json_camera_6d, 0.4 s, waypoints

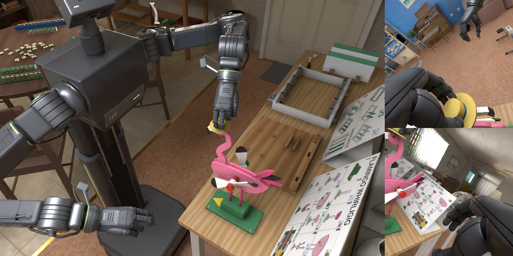R -128 238 726, 47 47 75, 88 -25 -40, 36, tips 13 15 105, 20 64 106, 5 64 105, -8 34 55, -18 32 50. L 79 -18 814, 3 73 68, 21 -67 71, 23, tips 12 -21 104, 20 -57 105, 5 -56 105, -8 -35 47, -18 -35 43. Base. Camera 981, -4 -71 -70
{"right": {"position": [-0.128, 0.238, 0.726], "rotation": [0.005, -0.848, 0.530, 0.882, -0.247, -0.403], "gripper": 0.036, "thumb": [0.013, 0.015, 0.105], "index": [0.020, 0.064, 0.106], "middle": [0.005, 0.064, 0.105], "ring": [-0.008, 0.034, 0.055], "little": [-0.018, 0.032, 0.050]}, "left": {"position": [0.079, -0.018, 0.814], "rotation": [-0.978, -0.117, 0.173, 0.206, -0.672, 0.711], "gripper": 0.023, "thumb": [0.012, -0.021, 0.104], "index": [0.020, -0.057, 0.105], "middle": [0.005, -0.056, 0.105], "ring": [-0.008, -0.035, 0.047], "little": [-0.018, -0.035, 0.043]}, "base": [0.000, 0.000, 0.000]}

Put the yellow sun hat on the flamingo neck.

{"right": {"position": [-0.128, 0.238, 0.726], "rotation": [0.005, -0.848, 0.530, 0.882, -0.246, -0.402], "gripper": 0.037, "thumb": [0.013, 0.015, 0.105], "index": [0.020, 0.064, 0.106], "middle": [0.005, 0.064, 0.105], "ring": [-0.008, 0.034, 0.055], "little": [-0.018, 0.033, 0.050]}, "left": {"position": [0.079, -0.016, 0.816], "rotation": [-0.978, -0.113, 0.177, 0.207, -0.674, 0.710], "gripper": 0.008, "thumb": [0.013, -0.029, 0.103], "index": [0.019, -0.052, 0.104], "middle": [0.005, -0.052, 0.103], "ring": [-0.009, -0.035, 0.047], "little": [-0.018, -0.035, 0.043]}, "base": [0.000, 0.000, 0.000]}
